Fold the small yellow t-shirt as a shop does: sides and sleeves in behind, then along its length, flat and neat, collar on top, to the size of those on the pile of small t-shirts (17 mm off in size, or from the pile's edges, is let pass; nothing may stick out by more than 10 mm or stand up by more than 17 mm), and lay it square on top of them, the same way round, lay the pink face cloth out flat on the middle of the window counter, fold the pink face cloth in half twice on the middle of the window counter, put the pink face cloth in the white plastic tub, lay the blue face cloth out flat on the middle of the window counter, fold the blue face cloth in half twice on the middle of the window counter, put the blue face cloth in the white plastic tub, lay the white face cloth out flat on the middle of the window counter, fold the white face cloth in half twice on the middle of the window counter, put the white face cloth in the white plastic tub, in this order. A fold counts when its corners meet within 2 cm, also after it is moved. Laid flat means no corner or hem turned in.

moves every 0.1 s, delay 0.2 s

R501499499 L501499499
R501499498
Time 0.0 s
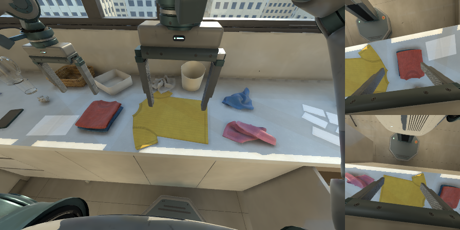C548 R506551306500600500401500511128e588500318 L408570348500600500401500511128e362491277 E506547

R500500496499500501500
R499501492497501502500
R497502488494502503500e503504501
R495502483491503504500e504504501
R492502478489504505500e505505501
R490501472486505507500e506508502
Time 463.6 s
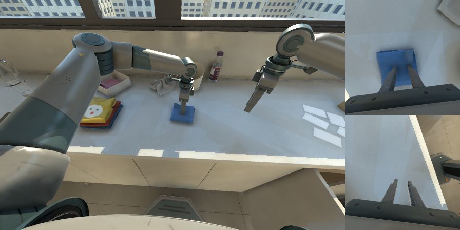C548 R590591343500600500441500419035e651541287 L519624372500600500517500599039e442533345 E506548

L487501477e487494498
L486501475499498500500e485495498
L486501473
R499498499 L485501471500498500500
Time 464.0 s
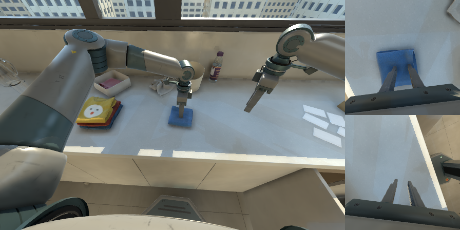C548 R590591343500600500441500419035e651541287 L516624366500600500516500599039e438531345 E506548

L484501470
L483501469499498500500
L483501468
L483501467499498500500
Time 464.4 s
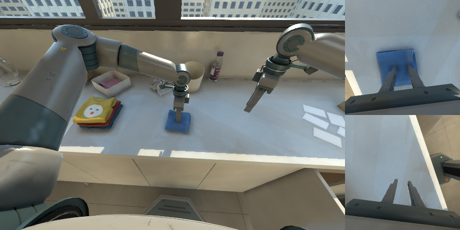C548 R590591343500600500441500419035e651541287 L512624357500600501514499599039e433528344 E506548

L482501467e487495497
L482501467500498500500
L482501466
L482501466499498501500
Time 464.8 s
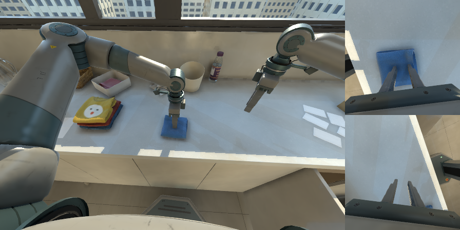C548 R590591343500600500441500419035e651541287 L506624346501600501512499599039e427527343 E506548

L482501467499498501500
L483501468
L483501469499498500500
L484501470e491497497
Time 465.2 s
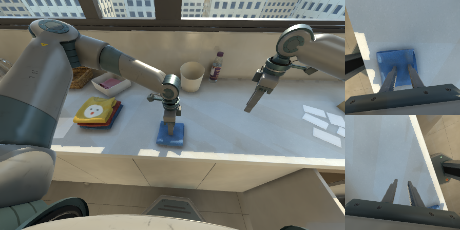C548 R590591343500600500441500419035e651541287 L501625336500600501509499600039e423525342 E506548

L485501471499498500500
L485501472
L486501474
L487501476500499500500
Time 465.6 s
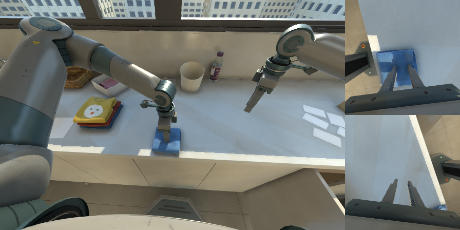C548 R590591343500600500441500419035e651541287 L496625327500600501507499600039e420523341 E506548

L488501478
L489501480499499500500
L490501483499499501500
L493501488
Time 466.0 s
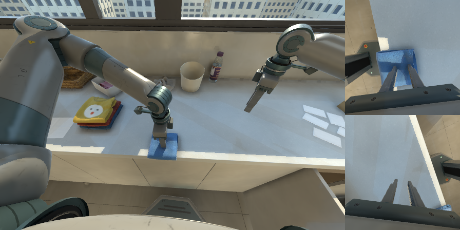C548 R590591344500600500441500419035e651541287 L492625319501600501506499600039e417523340 E506548

hold
hold
hold
L499499498500500500503
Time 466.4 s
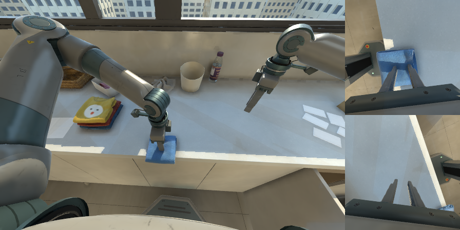C548 R590591344500600500441500419035e651541287 L490625316500600500505500600039e417523340 E506548

L500490500501500500500
L501480503503500500503
L504474507506500499500
L507474511509500499504
L512477514512500499500e515476495
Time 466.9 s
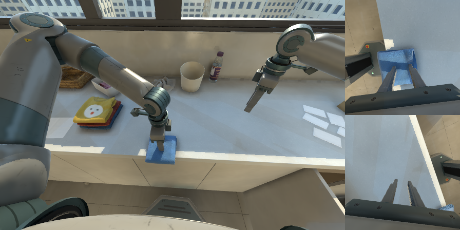C548 R590591344500600500441500419035e651541287 L491622316500600501505499600044e417521339 E506548

L517479518515500499504
L524481522517500499500
L528483525519500499504
L529486526520500499500
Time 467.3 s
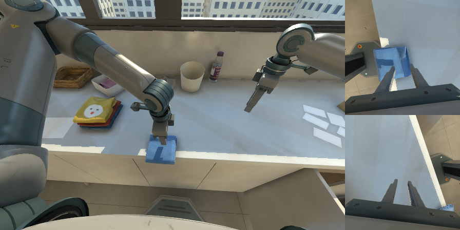C548 R590590344500600500441500419035e651541287 L495614321501599514505486599052e421512338 E506548

L528487525520500499500
L525488523521500499500
L523489522521500499504
L522490521521500499500
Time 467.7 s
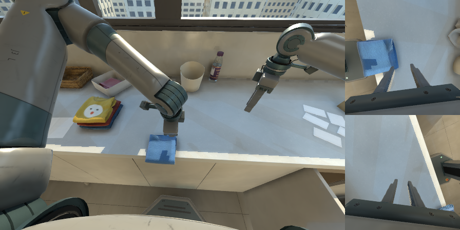C548 R590590344500600500441500419035e651541287 L504609330502594535505465593056e434507337 E506548

L521490520520500499500
L519491518519500499500e541498497
L517492516518500499504e540500496
L515494514517500499500
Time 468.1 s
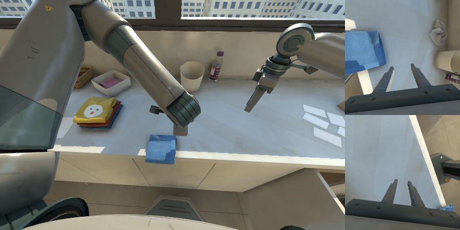C548 R590590344500600500441500419035e651540287 L512605337503583556504444582060e449505337 E506548

L513496513516500499500
L510497511514500499500
L508498509511500499500
L505499505507500499500
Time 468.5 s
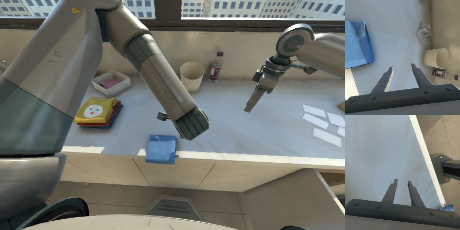C548 R590591344500600500441500419035e650541287 L518604343503570572504428569064e462505335 E506548

hold
hold
L499499499501500500500
hold
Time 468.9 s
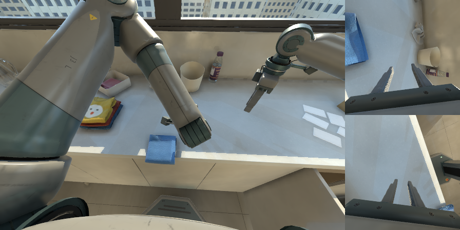C548 R590591344500600500441500419035e650541287 L520604345504562578503422562064e468507335 E506548

hold
hold
hold
hold
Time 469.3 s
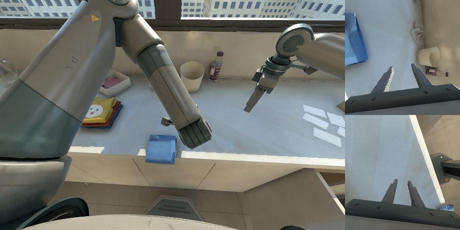C548 R590591344500600500441500419035e650541287 L520603345504561579503421561064e469507335 E506548

L498499499
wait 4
B494503500
B484507500
B472512501
L496497495 B461516501
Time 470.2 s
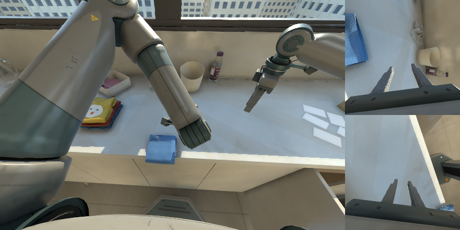C548 R590591343500600500441500419035e650541286 L520604345504562579503421561064e468507334 E506548

B452521501
L498499498 B446524501
B442525501
B440525501
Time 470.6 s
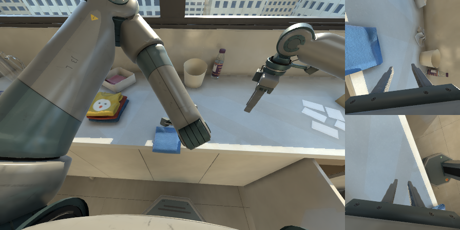C548 R590590343500600500441500419035e650540286 L519603345504561579503421561064e468507334 E506548

B440526501
B443525501
B449522501
B457518501
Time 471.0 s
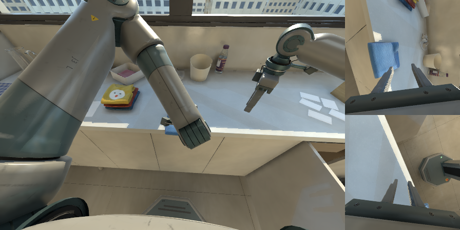C548 R590591343500600500441500419035e650541287 L520604346504561579503421561064e469507335 E506548

B466515501
B476511501
B487505500
hold
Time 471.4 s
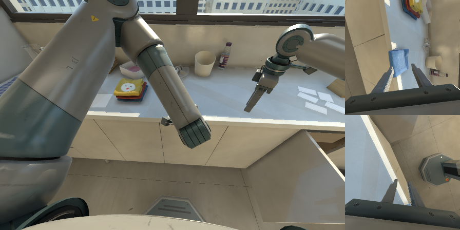C548 R590590344500600500441500419035e651541288 L520603346504561579503421561064e469508336 E506548

hold
hold
hold
hold
